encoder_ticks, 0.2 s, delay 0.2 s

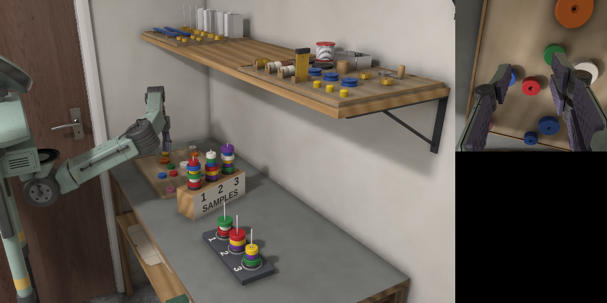R joints 17 111 -86 84 -71 98 -41, 715 251 107, 0 -4 -100, 94 34 -1, 45. Torso joints 574. Base. Camera 206 -1404 822, 41 82 -39, 89 -45 -2
2237,3306,1074,3004,1243,3164,1584,45,574,0,0,2048

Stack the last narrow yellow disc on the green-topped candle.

2001,3263,990,2707,1204,3147,1532,45,576,0,0,2048
